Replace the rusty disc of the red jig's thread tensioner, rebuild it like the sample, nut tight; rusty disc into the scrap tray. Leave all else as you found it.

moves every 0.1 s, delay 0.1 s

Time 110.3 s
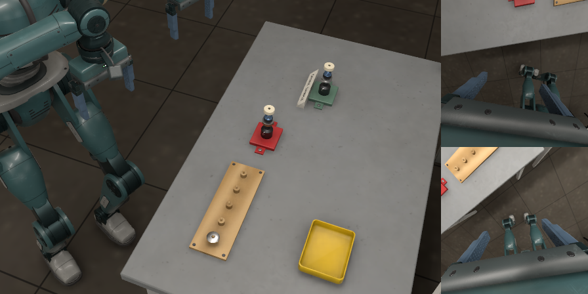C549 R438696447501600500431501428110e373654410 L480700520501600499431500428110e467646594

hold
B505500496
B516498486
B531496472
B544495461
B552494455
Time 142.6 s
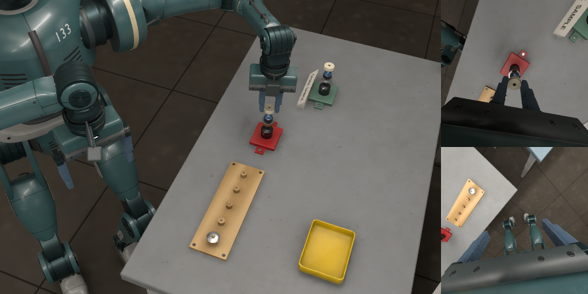C549 R440696400501600500416501446110e369654379 L529735481500600500600500500027e504696550

L500497500500499500500
hold
hold
L500497500500500500510
L500497500500500500506
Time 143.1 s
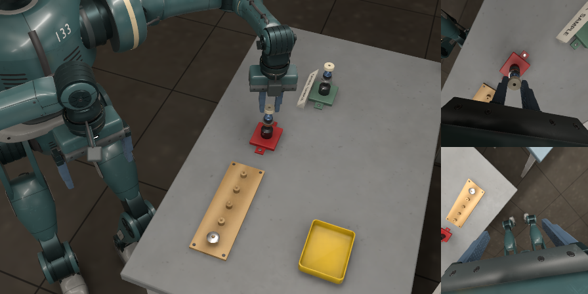C549 R440696400501600500416501446110e369654379 L529735481500600500600500505027e505696550

hold
hold
L500502500500513500500
L500502500500535500500
L499501500500549500500
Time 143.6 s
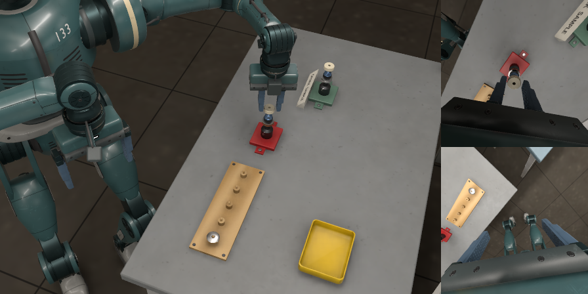C549 R440696400501600500416501446110e369654379 L529734481500600500600500497033e505696550

L499501500500554501500
L500501500500555501500e500496502
L500501500500554500500
L500501501500554500500
L500501500500555501500
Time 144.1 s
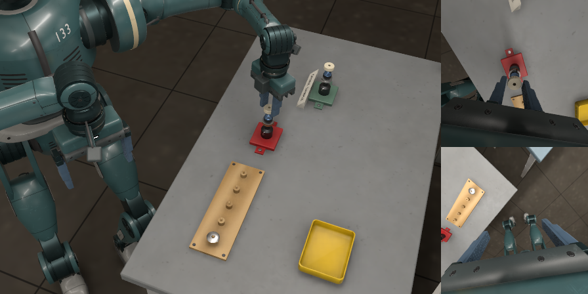C549 R440696400501600500416501446110e369654379 L529735481500600500552500414033e505695550

L500501500500555501500
L500500500500554500500
L500500500500554500500e500497501
L500500500500555501500
L500500500500555501500
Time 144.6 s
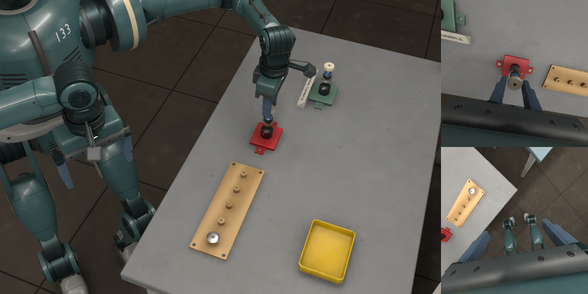C549 R440696400501600500416501446110e369654379 L529735481500600500452500412033e505695551

L500500500500555500500
L500500500500555500500
L500499500500554501500
L500500500500555501500e500498501
L500500500499555500500
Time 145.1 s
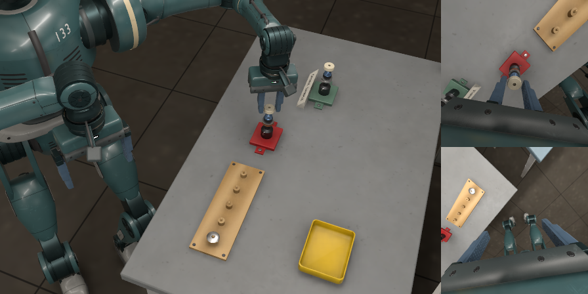C549 R440696400501600500416501446110e369654379 L529735481500600500400500497033e505694551

L500500500499554500500
L500500500500555500500
L500500500500555500500e501496499
L500500500500554501500
L500500500500554501500
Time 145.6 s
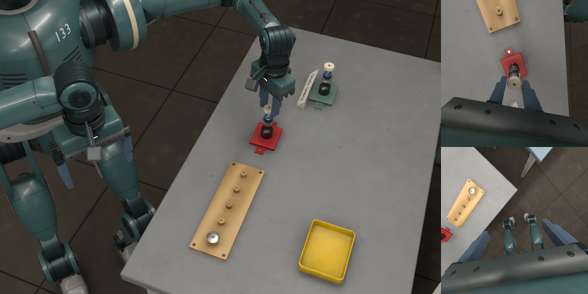C549 R440696400501600500416501446110e369654379 L529735481500600500448500585033e505694551

L500500500500554500500
L500500500500555500500
L500500500500555500500
L500500500499554500500e500497500
L500500500499554501500
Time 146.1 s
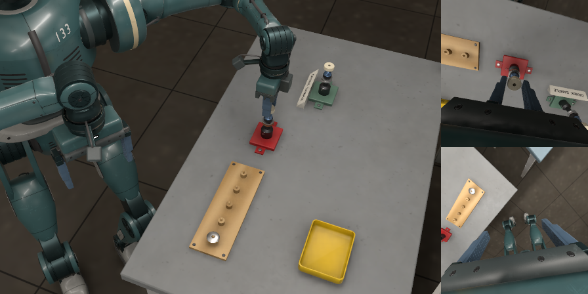C549 R440696400501600500416501446110e369654379 L529735481500600500548500588033e505693551

L500500501500542501500
L500499500500520500500
L500500500
hold
L500500500500499500467
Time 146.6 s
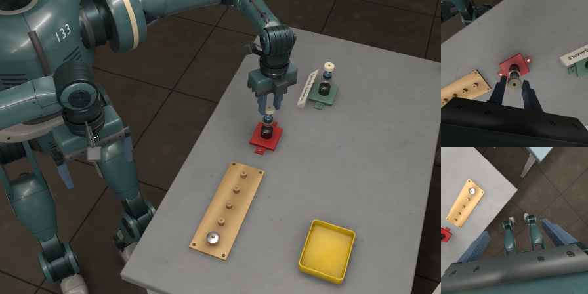C549 R440696400501600500416501446110e369654379 L529735481500600500589500546033e505693551

hold
L500500500500500500500
hold
L500500500500488500500
L500499500500467500500
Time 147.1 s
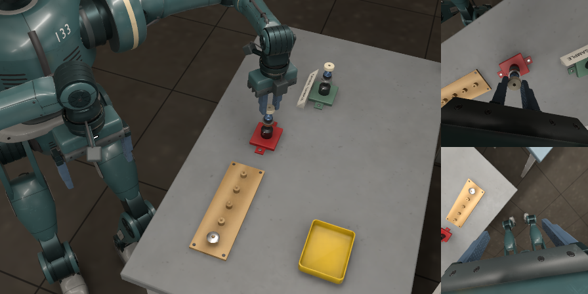C549 R440696400501600500416501446110e369654379 L529735481500600500589500546027e505693551

L500498500500453500500
L501497500500449499500
L501496500501448499500
L501496500501448499500
L501495500501448499500e501496500
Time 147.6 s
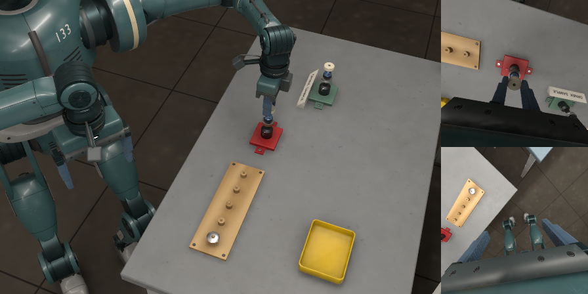C549 R440696400501600500416501446110e369654379 L529735481499600500526500597027e505694551

L501495500501448499500e501496500
L501495501501448499500e501497499
L501495501501448499500e501497499
L501495501501448499500e501497499
L501495501501448499500e501498499
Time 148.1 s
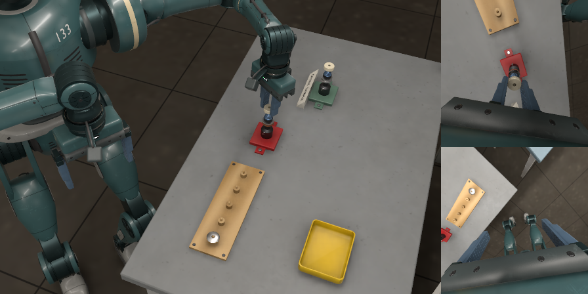C549 R440696400501600500416501446110e369654379 L529735480499600499433500574027e505694551

L500498501501460499500e500499501
L500501500500481500500
hold
hold
hold
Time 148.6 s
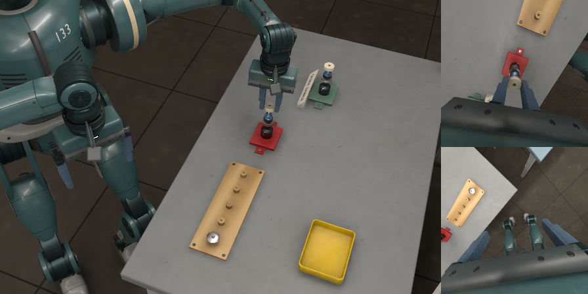C549 R440696400501600500416501446110e369654379 L529734481500600500404500526027e505693551

L499493498
L498486495
L493488487500502500500
L488495477500503500500
L485503467500503500500
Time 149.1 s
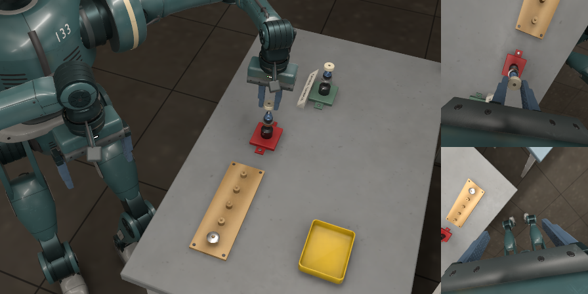C549 R440696400501600500416501446110e369654379 L528730478500600500404500528027e507688549

L482510461500503500500
L480515459500503500500e510450457
L480517459499504501500e508466453
L482518462499504501500
L485517468499503500500
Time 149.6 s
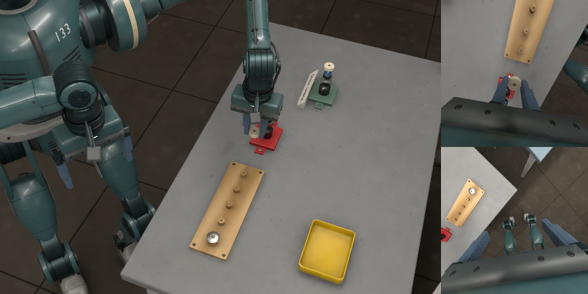C549 R440696400501600500416501446110e369654379 L518735457500600501406500534027e512660529

L489516478
L494514489499501501500
L498508496
L500503499
L500501500
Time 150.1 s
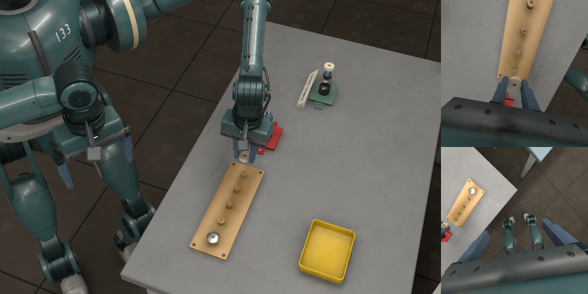C549 R440696400501600500416501446110e369654379 L513743447500600500407500537027e514657515

hold
hold
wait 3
L500507499
L500514498
L500518498500500499500
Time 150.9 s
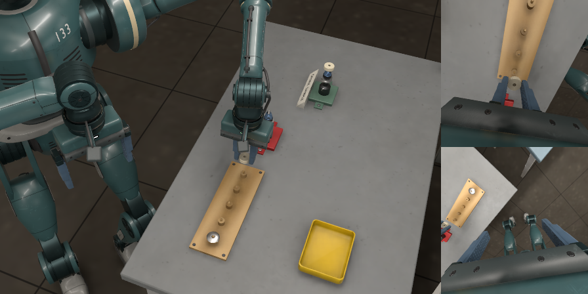C549 R440696400501600500416501446110e369654379 L513745447500600500407500537027e514657514

L500518499
L500515500
L500511500
L500509500
L500507500e500499495
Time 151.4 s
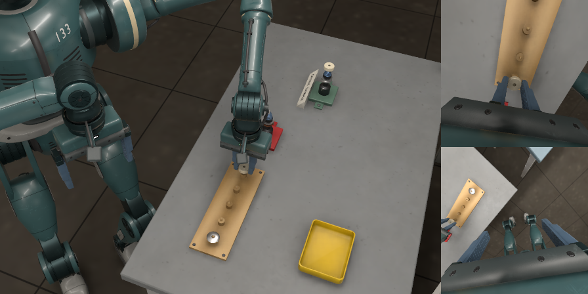C549 R440696400501600500416501446110e369654379 L513753446500600500407500537027e515659510

L500504500e499496495
L500502500e498495496
Le499497498
hold
hold
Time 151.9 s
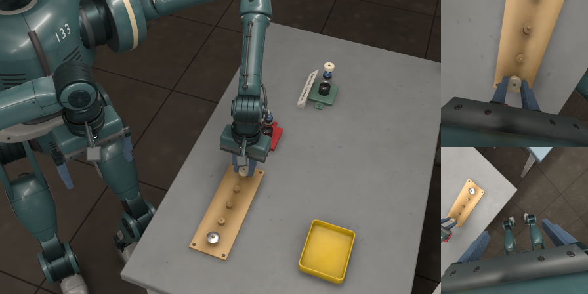C549 R440696400501600500416501446110e369654379 L513755446501600500407501537027e514658508

hold
L500501500500500500513
hold
hold
hold
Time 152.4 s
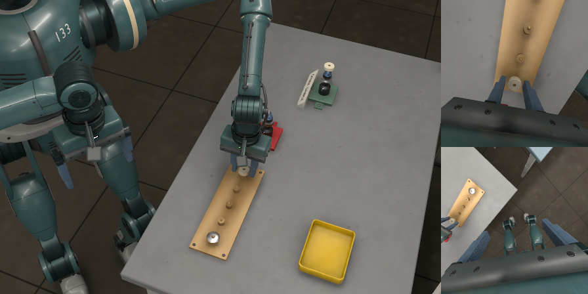C549 R440696400501600500416501446110e369654379 L513755446500600500407501537040e514658508

hold
hold
L500490501
L501479503500500500494
L505470510
L510464519
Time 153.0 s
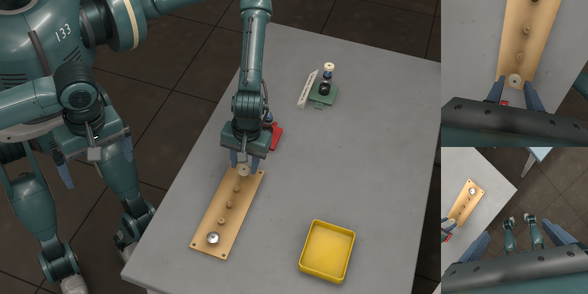C549 R440696400501600500416501446110e369654379 L513751446501600500407501537040e514656510

L514463529
L517467536
L519474541
L521481544
L518492538
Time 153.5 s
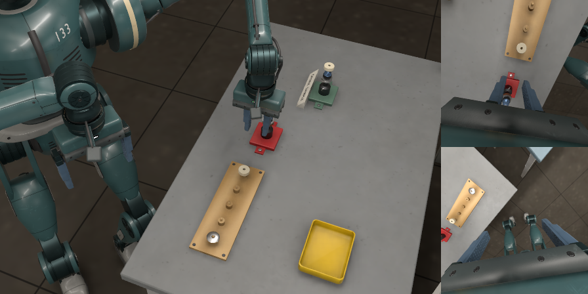C549 R440696400501600500416501446110e369654379 L521732463500600499407501537034e510662537

L515501531501501500500e492578523
L513506526e490567512
L509510521e490542506
L505509512
L502506505
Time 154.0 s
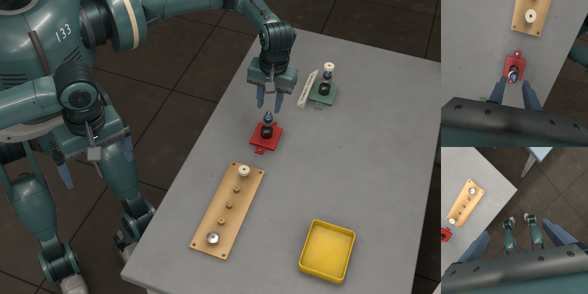C549 R440696400501600500416501446110e369654379 L529732479500600499407500538034e505697549

L501503501
hold
hold
hold
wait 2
L500508500500499500500
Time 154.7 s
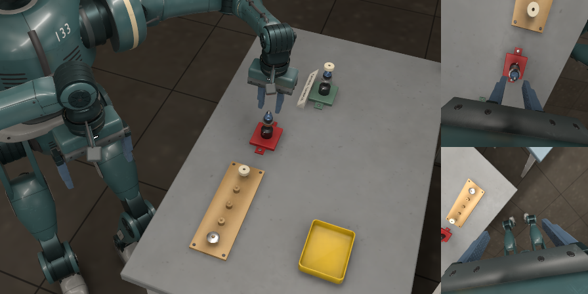C549 R440696400501600500416501446110e369654379 L529734481500600500407500538034e505698549

L500516500
L500518500
L500516500
L499510500
hold
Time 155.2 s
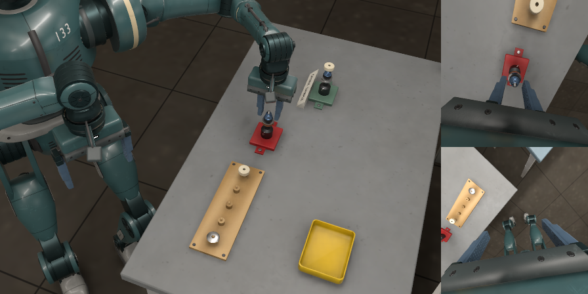C549 R440696400501600500416501446110e369654379 L529741481500600500407500537034e503701550

L500500500
hold
L500500500500500500466
hold
hold
hold
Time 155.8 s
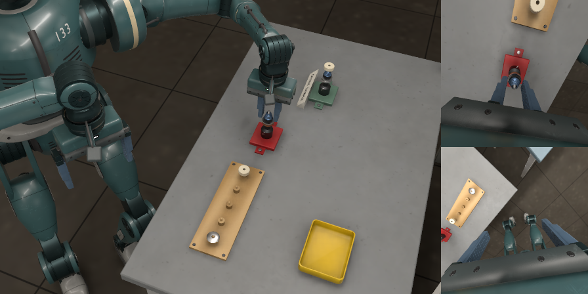C549 R440696400501600500416501446110e369654379 L529742481500600500407500537025e503701550

hold
hold
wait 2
L500492500
L500483500
L500477498
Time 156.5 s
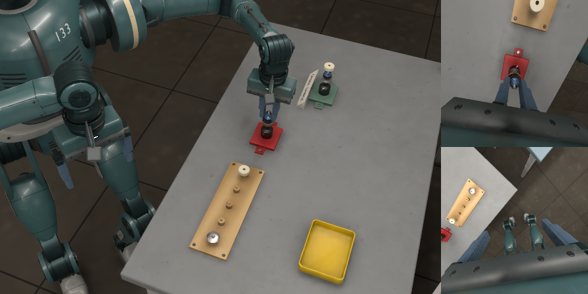C549 R440696400501600500416501446110e369654379 L529741481500600500407500537021e503701550

L498476494
L493483483
L489492475e513432490
L486499470e509415480
L483506464e507426464
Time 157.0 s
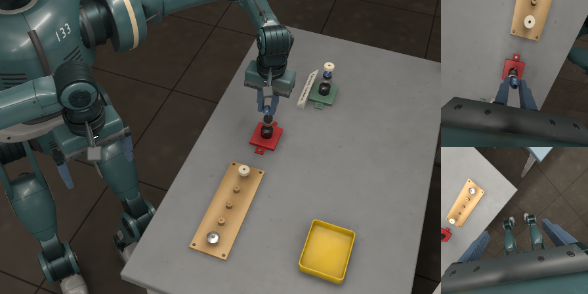C549 R440696400501600500416501446110e369654379 L526731474501600500407501537021e508682547

L482510459e507449453
L481512456e507467449
L480513456e505477447
L480513456
L482513459
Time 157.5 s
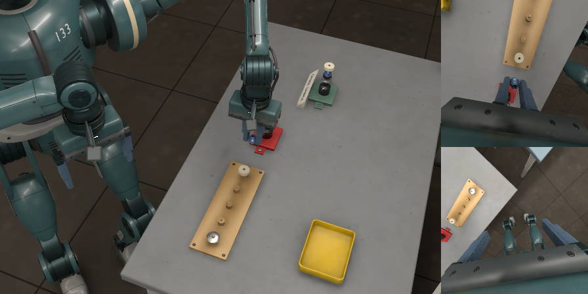C549 R440696400501600500416501446110e369654379 L516736452501600501407500537021e512653521

L483514463
L487514472
L493514484
L497510494
L499505498
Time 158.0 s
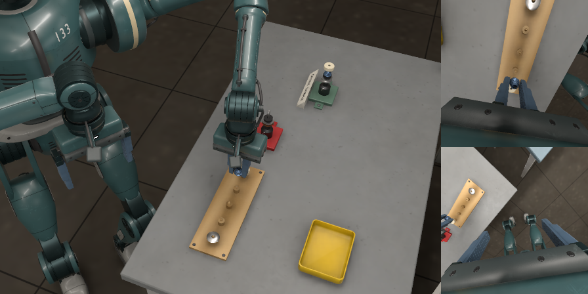C549 R440696400501600500416501446110e369654379 L508743435500600500407500537021e511651500

L500502500
hold
hold
hold
hold
L499507500
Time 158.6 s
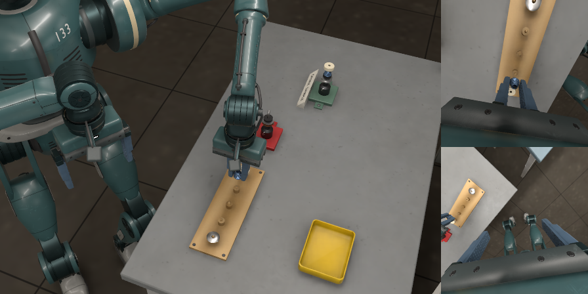C549 R440696400501600500416501446110e369654379 L508744434500600500407500537021e511652499

L498514500
L499518500
L500518500
L499515501
L500511500
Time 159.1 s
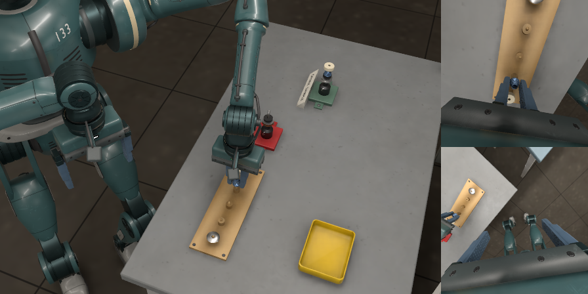C549 R440696400501600500416501446110e369654379 L508753435500600500407500537021e512655496

L500509500
L500507500
L500505500
hold
hold
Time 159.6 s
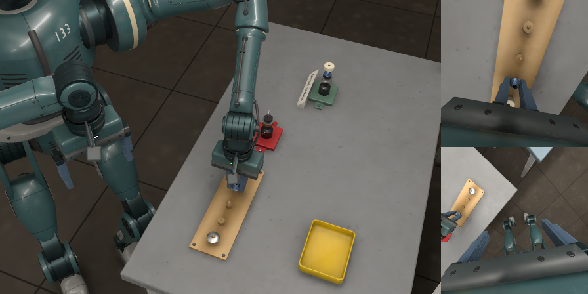C549 R440696400501600500416501446110e369654379 L508756434500600500407501537021e512657495

hold
L500501500500500500513
hold
hold
hold
hold
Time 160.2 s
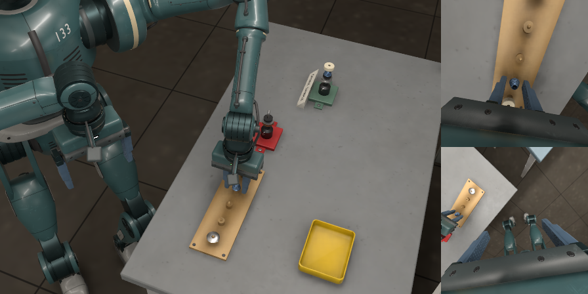C549 R440696400501600500416501446110e369654379 L508757434500600500407500537034e512657494

hold
L500490500
L501479502
L505469510500500500503
L509464520
L514466530
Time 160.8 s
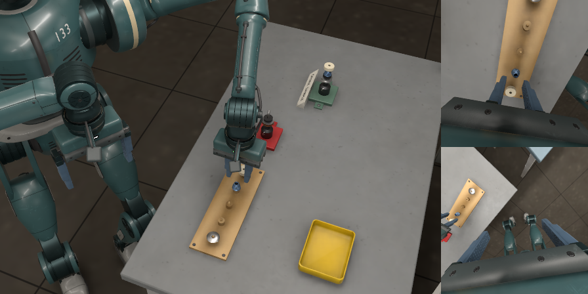C549 R440696400501600500416501446110e369654379 L509746438501600500407501537037e512653500

L517470538
L519475542
L521479545
L522486547
L521493547
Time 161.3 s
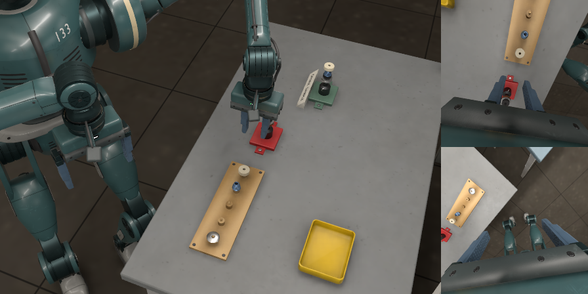C549 R440696400501600500416501446110e369654379 L520731460500600499407501537037e511656530

L518498540
L514502531e493584523
L512505525e491573510
L509510521e490543506
L506510513e494514505
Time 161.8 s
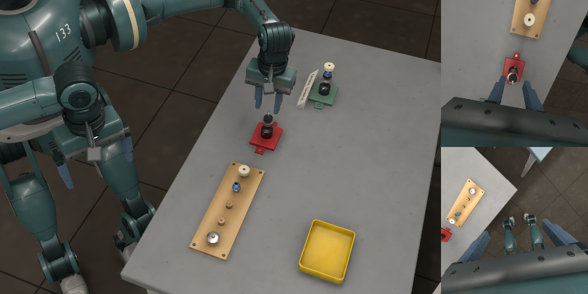C549 R440696400501600500416501446110e369654379 L528731478500600499407500537037e506693548

L503507506e497501505
L501503502e500496501
hold
hold
hold
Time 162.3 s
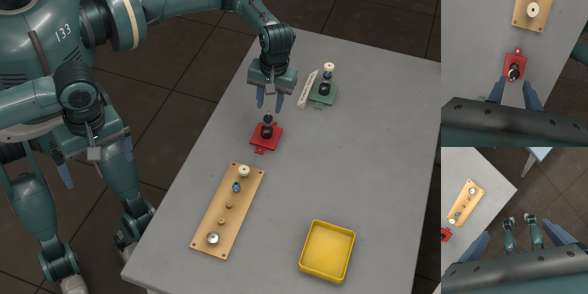C549 R440696400501600500416501446110e369654379 L529734481500600500407500537037e505697550

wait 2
L501511500
L501520501
L500523501
L500519500
L500512499
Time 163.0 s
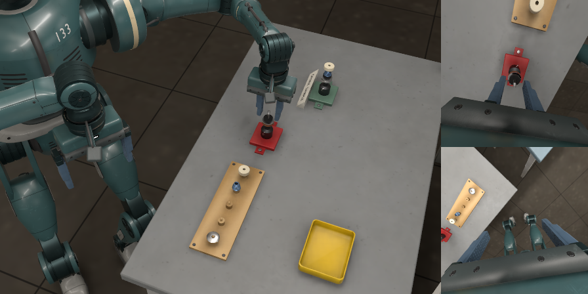C549 R440696400501600500416501446110e369654379 L529742481500600500407500537037e504699551

hold
hold
L500500500500500500463
hold
hold
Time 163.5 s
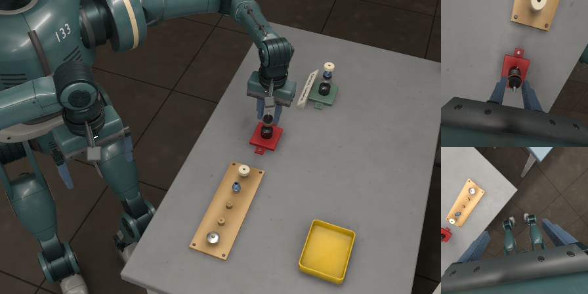C549 R440696400501600500416501446110e369654379 L529744481500600500407500537028e503700551

hold
hold
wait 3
L500491500
L500481500
L500474499
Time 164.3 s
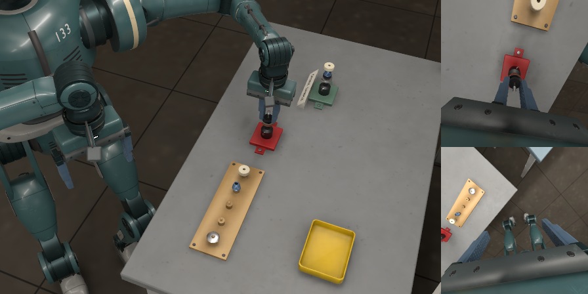C549 R440696400501600500416501446110e369654379 L529742481500600500407500537022e504700551

L498472496
L494478485
L489488474
L486497467e511420477
L483504462e508428463
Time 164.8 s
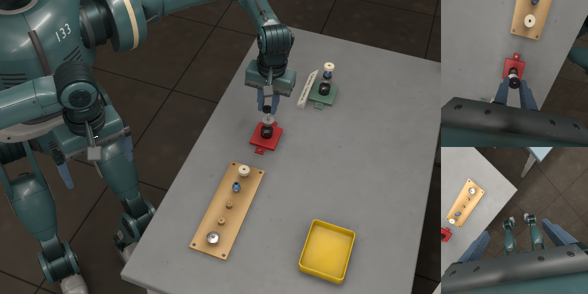C549 R440696400501600500416501446110e369654379 L526730474501600501407500537022e508682547

L480509456e507446453
L480510454e506463448
L480511454e504475446
L479511454
L479511454
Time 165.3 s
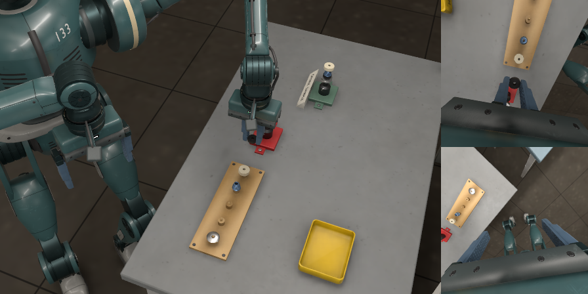C549 R440696400501600500416501446110e369654379 L516734451501600501407500537022e512653521

L480511453
L481512456e497502453
L483513462e497508460
L488514473
L493513485
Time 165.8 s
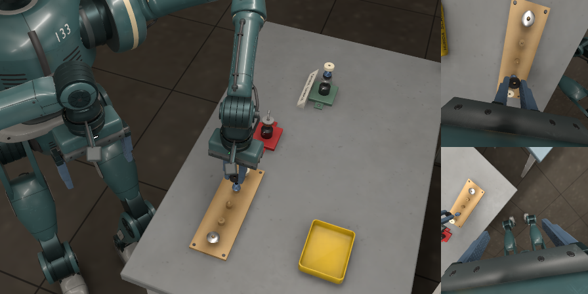C549 R440696400501600500416501446110e369654379 L505740427500600501407500537022e510651493

L498509494
hold
L500501500
hold
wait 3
L499507500
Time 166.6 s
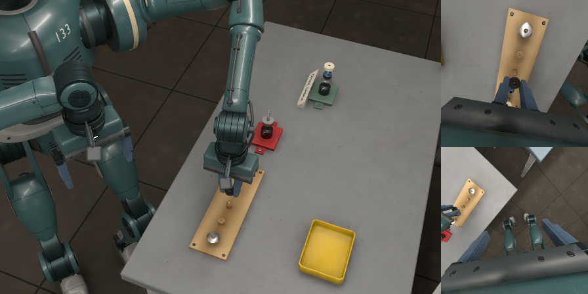C549 R440696400501600500416501446110e369654379 L503744423500600500407500537022e509653488

L499514500
L499518500
L500518500
L500515500
L500511500
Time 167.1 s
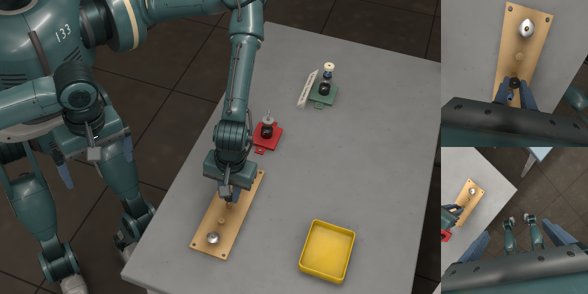C549 R440696400501600500416501446110e369654379 L503752423500600500407500537022e510656486

L500509501
L500507500
L500505500
hold
hold
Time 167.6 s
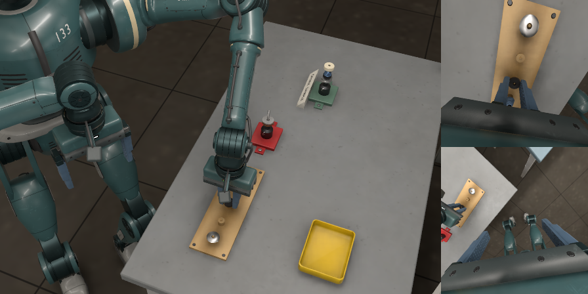C549 R440696400501600500416501446110e369654379 L503756423500600500407500537022e510659484

L500501500500500500514
hold
L500501500
hold
hold
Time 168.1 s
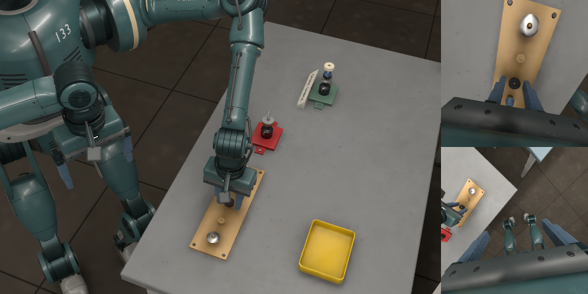C549 R440696400501600500416501446110e369654379 L503757423500600500407500537036e510659484

hold
L500490501
L502480504500500500506
L506472514
L511468525
L515469534
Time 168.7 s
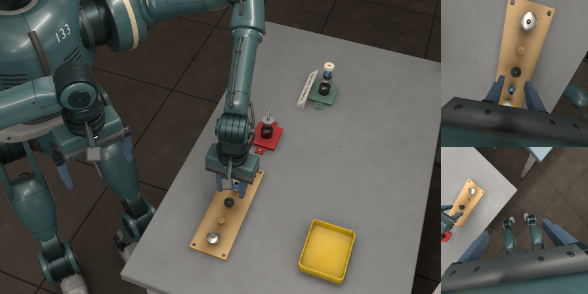C549 R440696400501600500416501446110e369654379 L505747427500600500407501537042e510655490

L518472539
L519475541
L520478543
L520482546
L521487547
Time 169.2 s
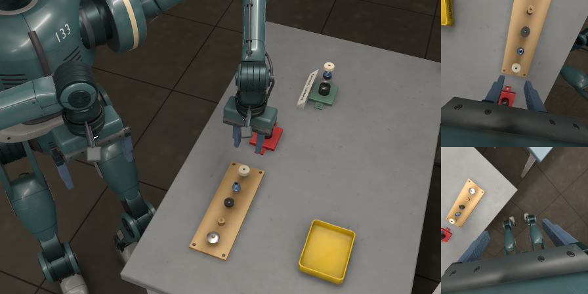C549 R440696400501600500416501446110e369654379 L515732450500600499407501537042e512653518

L522493547
L522498548
L520502544
L517506538e488579525
L512509526e489553512
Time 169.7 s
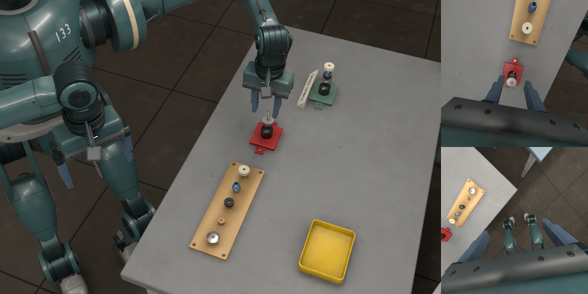C549 R440696401501600500416501446110e369654379 L526730475500600498407500537042e508680547

L507511516e493526504
L503507507
L501504503
hold
hold
